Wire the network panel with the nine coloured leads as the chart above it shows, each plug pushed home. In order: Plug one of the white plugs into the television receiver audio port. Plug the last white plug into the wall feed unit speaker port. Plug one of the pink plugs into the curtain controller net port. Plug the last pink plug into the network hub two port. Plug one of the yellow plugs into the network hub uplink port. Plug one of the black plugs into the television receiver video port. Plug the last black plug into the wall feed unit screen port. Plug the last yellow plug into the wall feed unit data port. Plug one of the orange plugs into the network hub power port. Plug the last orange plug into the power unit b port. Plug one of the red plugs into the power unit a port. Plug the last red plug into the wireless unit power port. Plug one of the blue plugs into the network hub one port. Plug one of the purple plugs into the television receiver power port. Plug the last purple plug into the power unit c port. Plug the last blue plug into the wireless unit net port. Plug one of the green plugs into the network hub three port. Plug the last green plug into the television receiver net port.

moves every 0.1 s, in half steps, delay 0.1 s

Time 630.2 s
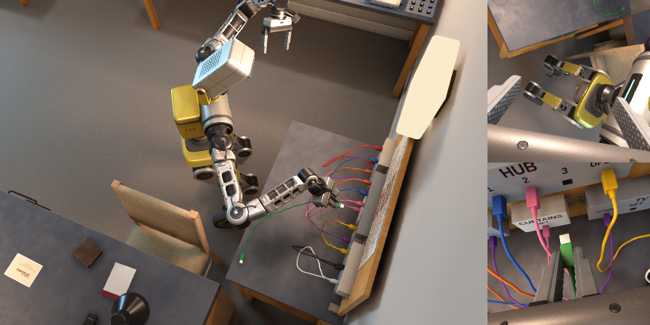C565 R566902385556580479463501407014e469867366 L508843535488582444423457453110e479849604

R561506467
R548504478
R531506486
R516502494
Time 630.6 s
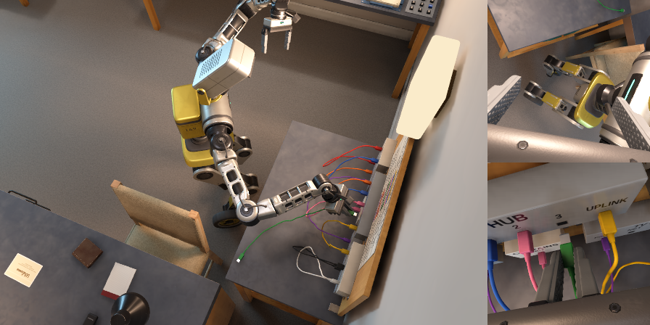C565 R577903378555580476460500408014e478868369 L508844535488582444423457453110e479849604

hold
hold
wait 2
R500500500501498498500
R503500497499498496500
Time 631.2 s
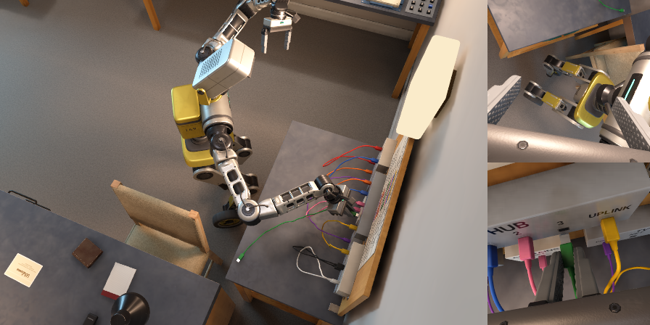C565 R578903377555580476461500408014e479868369 L508843535488582444423457453110e480849604

R512500495
R516500494
R519500493
R521500491
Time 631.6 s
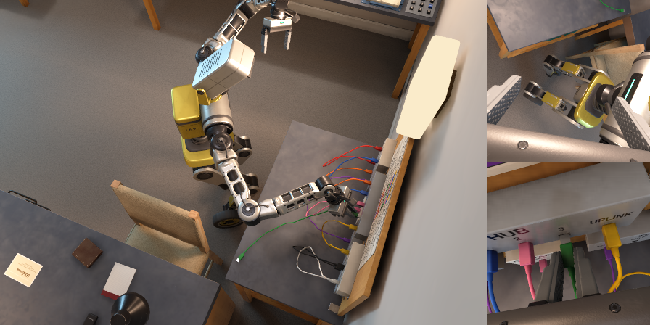C565 R580903376557579476461500408014e480869370 L507843535488582444423457453110e480849604

R523502492
R526502491
R521502491
hold
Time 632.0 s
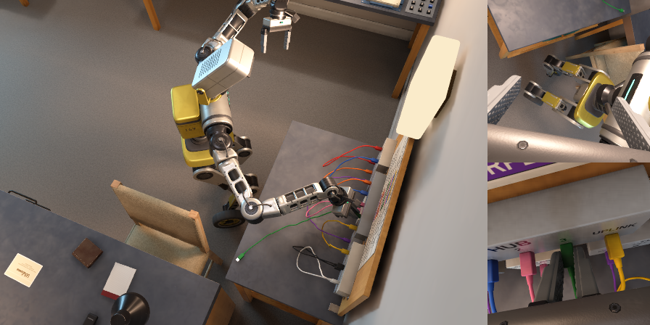C565 R582903375556580477461500408014e483869371 L507843535489582444423457453110e480849604

hold
R509502496
R504502499499500496512
R502502499499500496500
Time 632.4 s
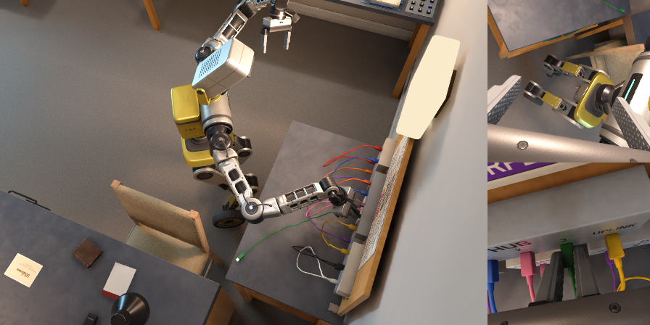C565 R582903375556580477461500408014e483869371 L507843535488582444423457453110e479849604

hold
hold
R498498501
R491488504
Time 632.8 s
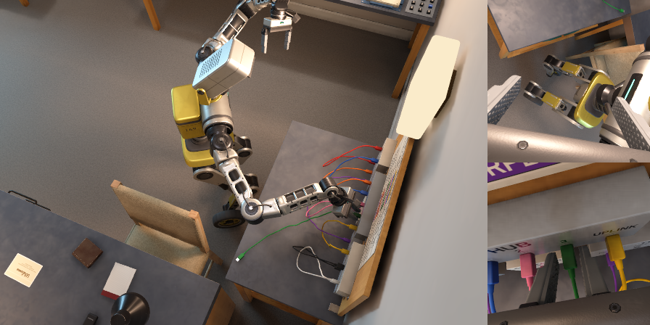C565 R583903375557579476461500408026e482869371 L508843535488582444423457453110e480849604

R479474507
R459464507499506502500
R438460505501514504500
R412470496502528509500
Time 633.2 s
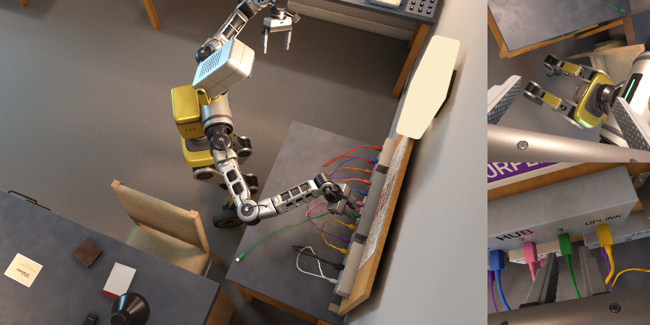C565 R576897377556579474458500409026e479868369 L508843535488582444423457453110e480849604

R390486485503540513500
R379500478504550514500
R377514473504554514500
R382528469505554512500
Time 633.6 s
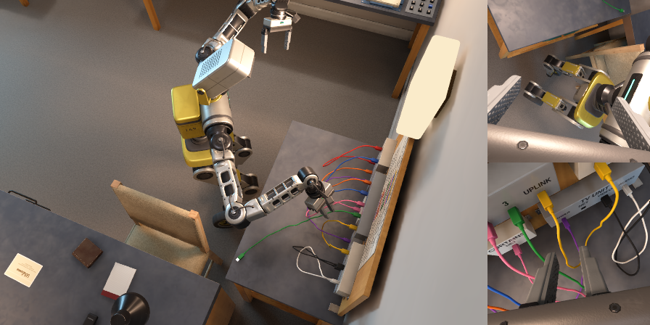C565 R548896373536584460429497430026e465866365 L508843535488582444423457453110e480849604

R386536468508552508500
R385540467509554507500e427496492
R381540466509556507500e422498497
R379540466509556505500e418500502
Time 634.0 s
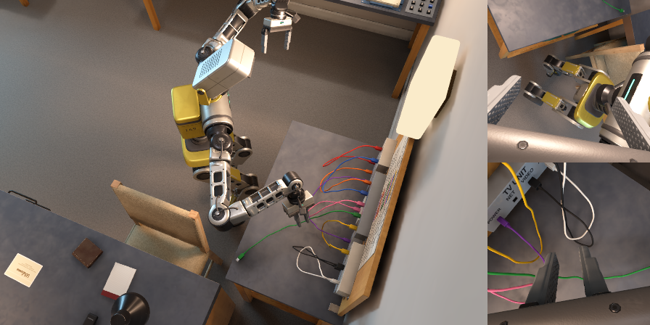C565 R526903367517588455409497459026e454865364 L508844535488582444423457453110e480849604

R379542466509556505500
R385540467510554503500
R390538469510552503500
R390542469510552501500e414496526
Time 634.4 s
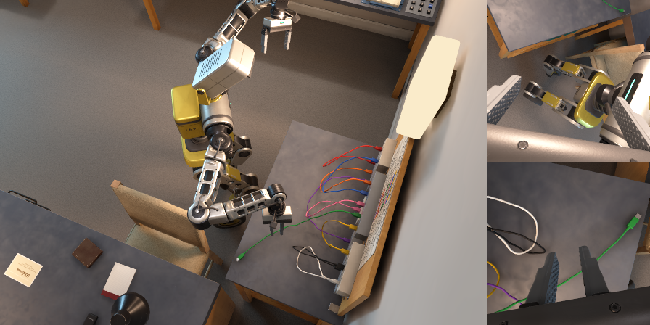C565 R500912360497591458400496499026e434864366 L508843535488582444423457453110e479849604

R393552468509554498500e415506530
R402568470505556497500
R416584474503556497500
R429590478502552494500
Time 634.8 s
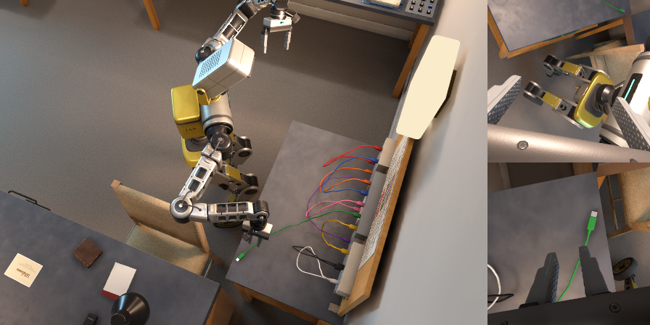C565 R478925353483593468408497540026e417864372 L507843535488582444423457453110e480849604

R441584481500546494500e473520513
R456564486499534496500
R471544492499522498500
R487522496500512500500
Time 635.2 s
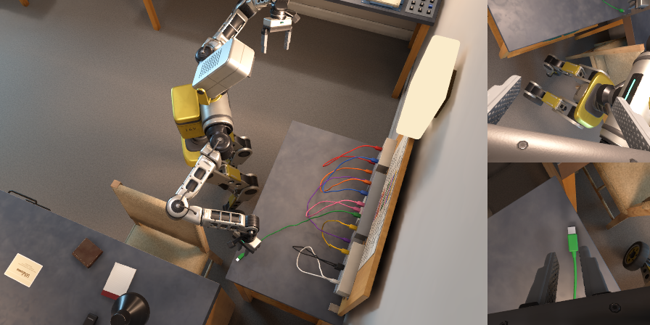C565 R466942350477594474425500566026e411867375 L507843535488582444423457453110e479849604

hold
hold
hold
hold
R498516499489502509500
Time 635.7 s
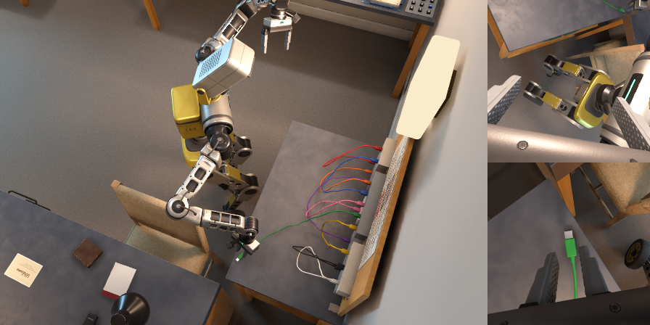C565 R465943349476594475428500569026e411867375 L508844535488582444423457453110e479849604

R497532497478506521500
R497544497473508528500
R497546497474508526500
R499536498483504516500
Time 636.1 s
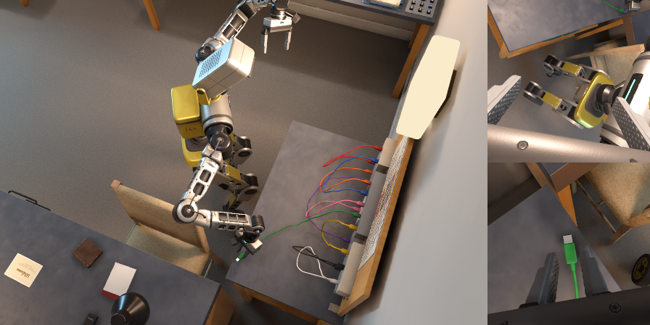C565 R464950349463586465430500572026e421868370 L508843535488582444423457453110e479849604

R501520498
R500510500
R499504502500500500474
hold
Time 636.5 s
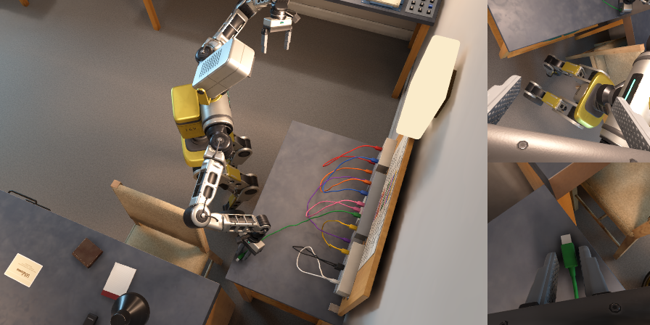C565 R464955349456580459432500573026e430869367 L507843535488582444423457453110e479849604

hold
hold
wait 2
R502486501
R508472500502498501500e484502504
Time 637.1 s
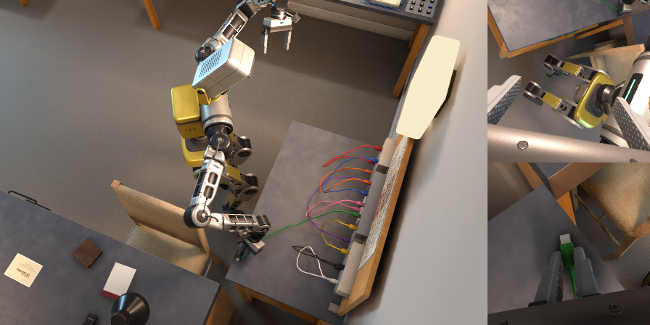C565 R464955349456580459432500573014e430869367 L508843535488582444423457453110e479849604

R531458502506488502500
R557448506509476505500
R576446517512462508500
R589450529512452508500
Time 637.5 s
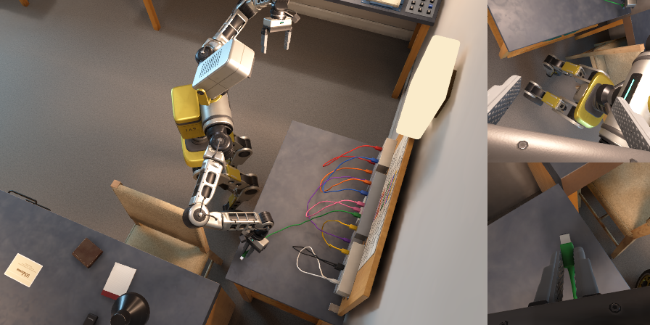C565 R471946349459581458425496566014e430868367 L507843535488582444423457453110e480849604

R591452546510442507500
R587454560507434506500e543502494
R585456568503430505500e543506494
R583460567501430502500
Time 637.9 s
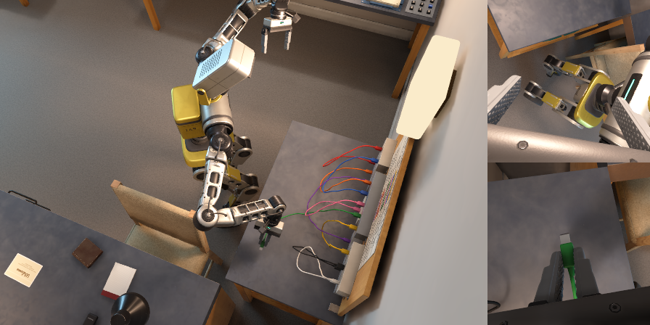C565 R490935359475583450405488528014e439868365 L508843535488582444423457453110e480849604

R582476548500430500500
R580494527501428496500
R575506507500430492500
R573516493501434490500
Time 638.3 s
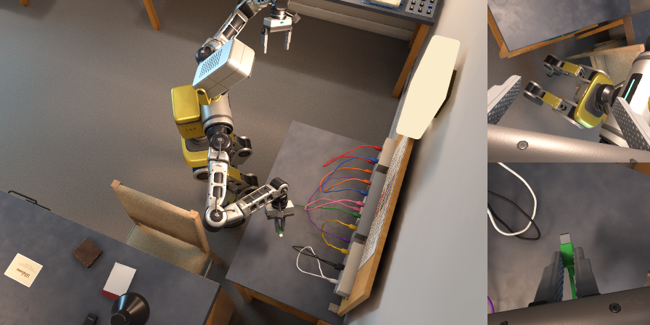C565 R511930370509583445406488467014e446867364 L508844535488582444423457453110e480849604

R574520488503432488500e471500500
R577522486503430488500e470500502
R579520485504432487500e481500501
R580520483505436489500
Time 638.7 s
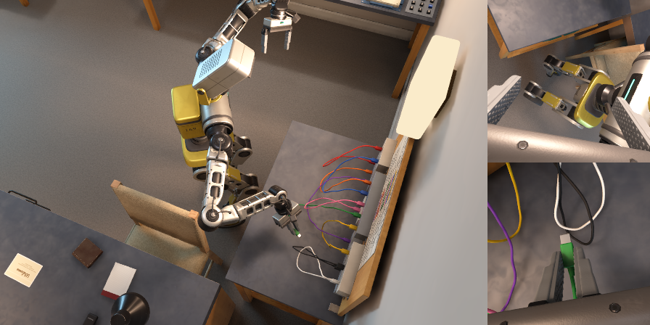C565 R526934368537582456430494429014e442867364 L507843535488582444423457453110e480849604

R581514477506452493500
R585508470504470495500
R589504465501486496500
R588502460
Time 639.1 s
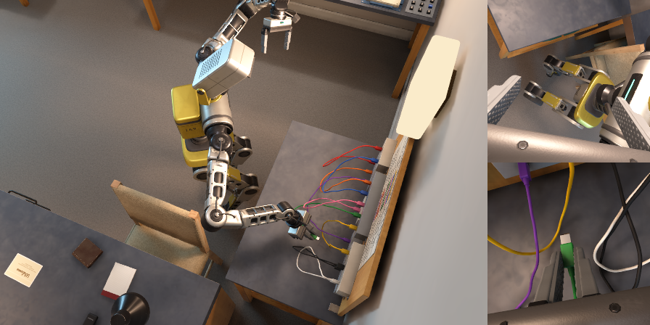C565 R544937363555580476460500408014e448867364 L507843535488582444423457453110e479849604

R578500460
R565498460
R545500459
R528500458
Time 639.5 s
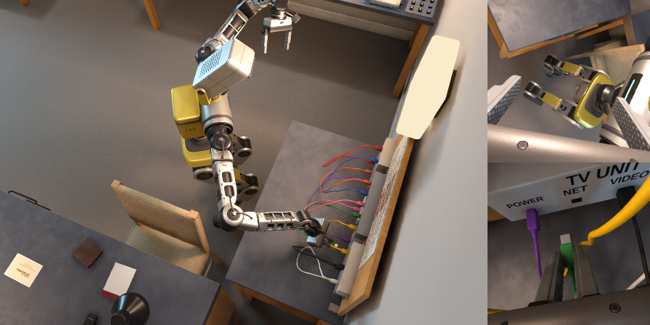C565 R561937355556580477462500407014e463868365 L508844535488582444423457453110e479849604

R516498467
R507498477
hold
R501500496
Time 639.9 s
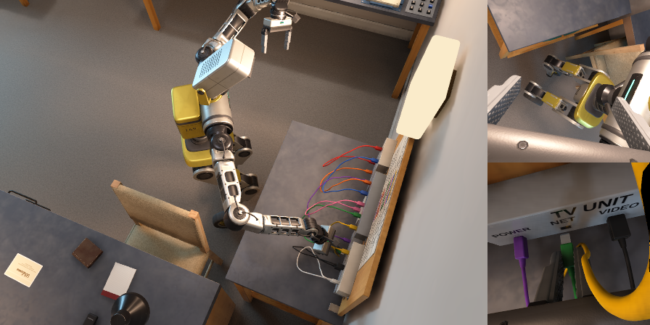C565 R565937348556580477462500408014e467869365 L508843535488582444423457453110e479849604

hold
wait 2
R502500501
R511500499
R518500495
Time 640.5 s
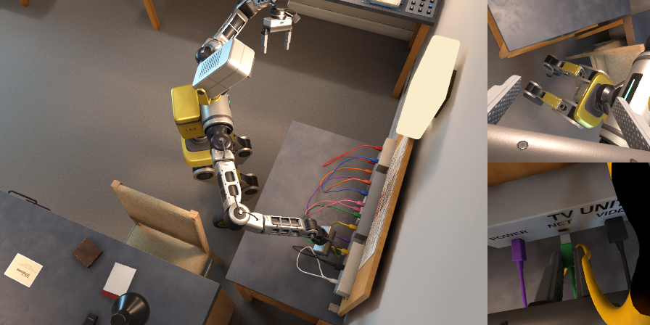C565 R566937347556580477462500408014e467869365 L508843535488582444423457453110e480849604

R519500491
R519500493
R523500492
R526500491501500498500
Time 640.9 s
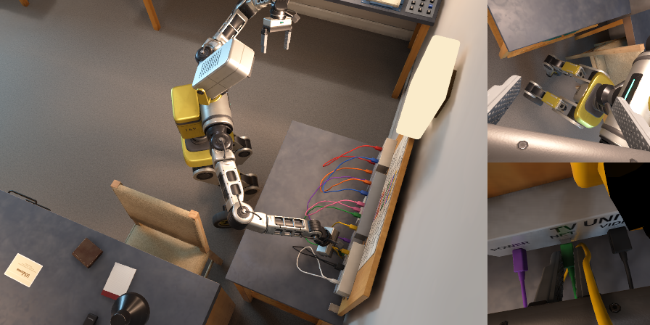C565 R569937346555580477461500408014e471869366 L507843535488582444423457453110e480849604

R523500492
hold
hold
R509500496
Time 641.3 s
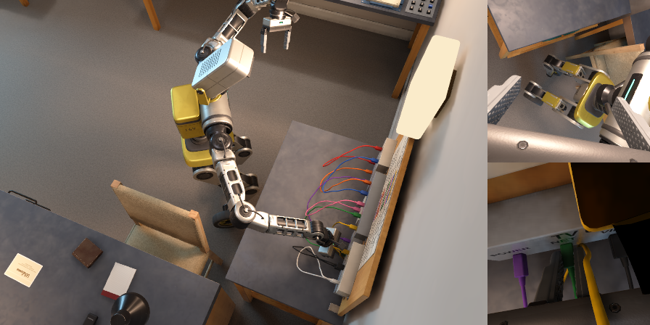C565 R570937346554581477461500408014e473870367 L507843535489582444423457453110e480849604

R502500501499500496512
hold
R500502500
hold
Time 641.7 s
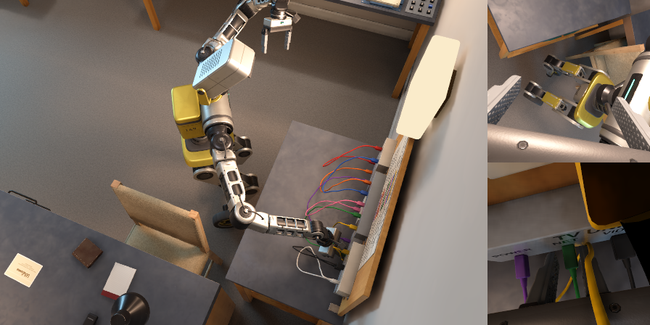C565 R570937346555580477462500408026e472870367 L508844535488582444423457453110e480849604

R498500499
R491488504
R481474509
R464458517
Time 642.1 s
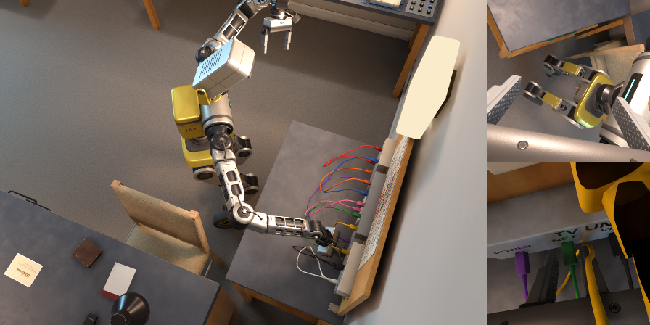C565 R569935346555580477461500408026e471869366 L508844535488582444423457453110e480849604

R446446528498498499500
R425444543498498501500e414494488
R412444554497496503540e407498490
R414440563498494501540e411500498
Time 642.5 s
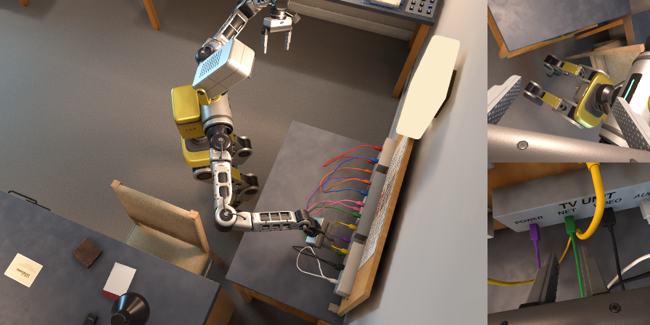C565 R555924354555580476463499407026e456868364 L508844535488582444423457453110e480849604

R424432570497494497540e421504507
R441420575498494493540
R456410575500494492540
R465412571500496492513
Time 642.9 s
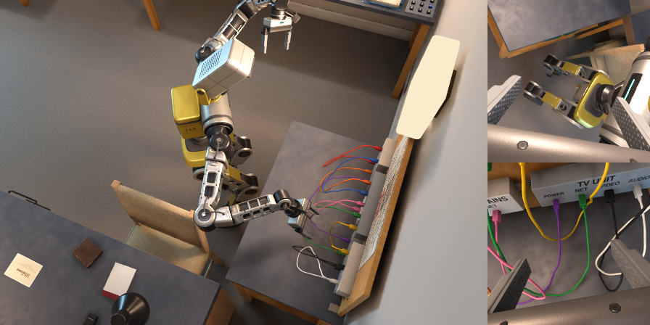C565 R539904372560577477467498406107e437868365 L507843535488582444423457453110e480849604

R471418565500496492500
R478438550502496492500
R486460534502496494500e500512500
R495480517e504510499
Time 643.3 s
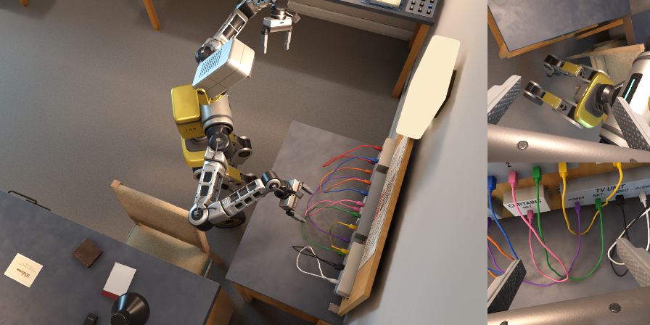C565 R534891382565573479469500405110e435869365 L507844535488582444423457453110e480849604

hold
hold
R500500500
hold
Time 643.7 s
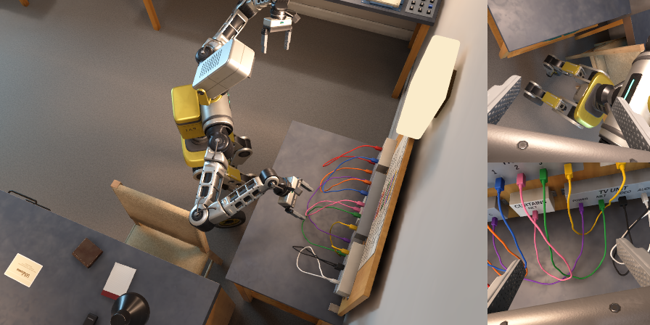C565 R534890383565573479470500405110e435870365 L507843535488582444423457453110e480849604

hold
hold
hold
hold
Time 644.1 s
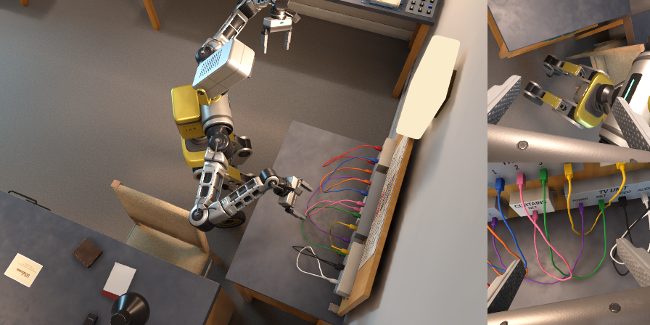C565 R534890383565573479470500405110e435870365 L508843535488582444423457453110e480849604

hold
hold
hold
hold
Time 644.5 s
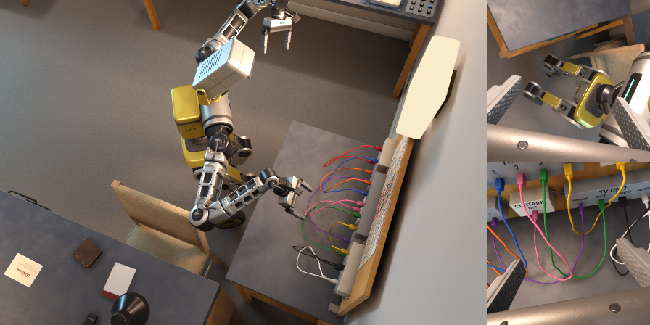C565 R534890383565573479470500405110e435870365 L508843535488582444423457453110e480849604

done
